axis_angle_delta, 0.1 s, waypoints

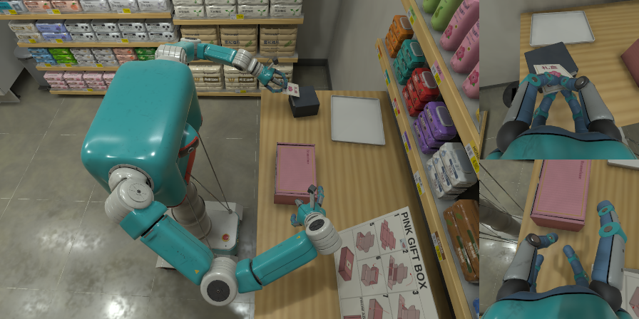R 511 -171 1023, -10 69 -72, 78 -40 -49, 17, tips 0 -12 124, 73 0 123, 0 19 123, -49 0 123. L 443 393 996, 84 -13 -52, 25 -76 60, 0, tips 0 6 122, 9 0 120, 0 -6 122, -10 0 120. Base. Camera 381 -563 1891, -9 54 -84, 99 9 -5

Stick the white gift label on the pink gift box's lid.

right position: 0.1 0.0 0.0; rotation: -0.83 0.47 0.30 0.6; gripper: 1.7; index: 0.0 0.0 0.0; middle: 0.0 0.0 0.0; ring: 0.0 0.0 0.0
left position: 0.0 0.0 0.0; rotation: -0.79 -0.56 -0.26 0.1; thumb: 0.0 -0.5 -0.3; index: -0.1 0.0 0.0; middle: 0.0 0.7 -0.4; ring: 0.2 0.1 -0.1
base: 0.0 0.0 0.0
